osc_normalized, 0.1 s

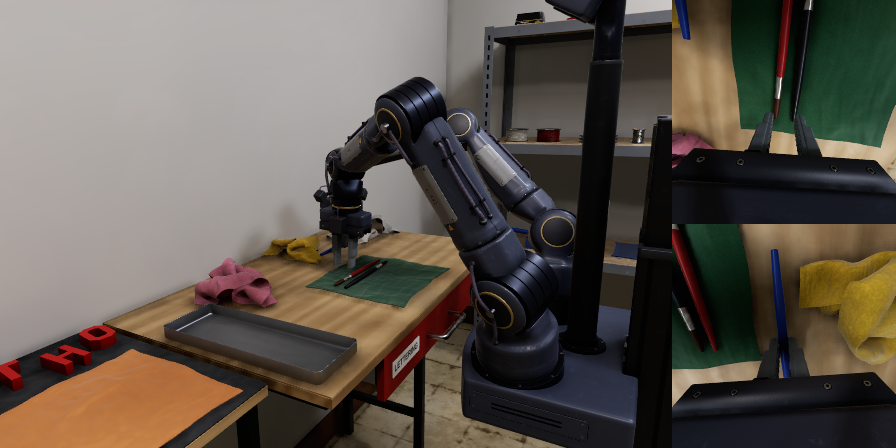R 586 -113 845, 0 0 -100, 100 -2 0, 11. L 468 72 862, 6 0 -100, -100 -1 -6, 27. Base. Camera -106 1013 1219, 52 -82 -24, -85 -53 -3

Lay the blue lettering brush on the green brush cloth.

[-0.068, 0.041, 0.017, 0.000, 0.000, 0.000, 0.85, 0.046, 0.097, 0.015, -0.013, 0.027, -0.013, 0.45, 0.000, 0.000, 0.000]
